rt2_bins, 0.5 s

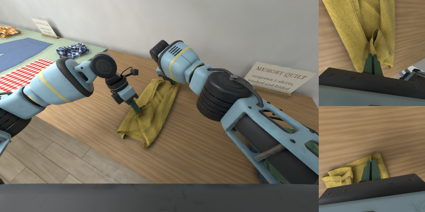R 704 -79 827, 19 -36 -91, -45 -86 24, 3. L 483 97 856, -17 -36 -92, -70 -61 37, 3. Base. Head 0 52. Camera 212 0 1229, 62 0 -79, 0 -100 0

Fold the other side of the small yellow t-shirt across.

0 128 129 123 124 128 128 243 129 129 115 122 126 120 242 128 128 128 128 128
